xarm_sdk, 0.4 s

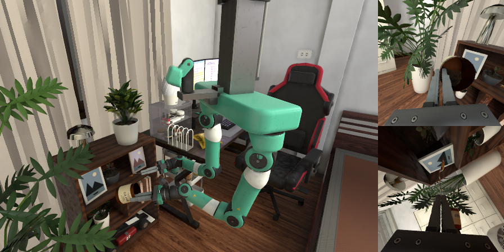R 350 -338 665, 99 16 -2, -11 57 -82, 2. L 429 -94 702, 94 -31 -16, -27 -93 24, 5. Base. Camera 456 708 1368, -32 -87 -37, -94 35 1
right.set_servo_cartesian([350.2, -338.3, 664.5, -91.5, 35.3, -81.9])
right.set_gripper_position(23)
left.set_servo_cartesian([428.7, -93.8, 701.6, 122.9, -73.1, 39.7])
left.set_gripper_position(53)
base.move(0.0, 0.0, 0.0)

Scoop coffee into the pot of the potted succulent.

right.set_servo_cartesian([291.5, -242.0, 682.6, -94.5, 27.8, -71.1])
right.set_gripper_position(3)
left.set_servo_cartesian([428.9, -94.0, 701.9, 122.6, -73.1, 40.0])
left.set_gripper_position(37)
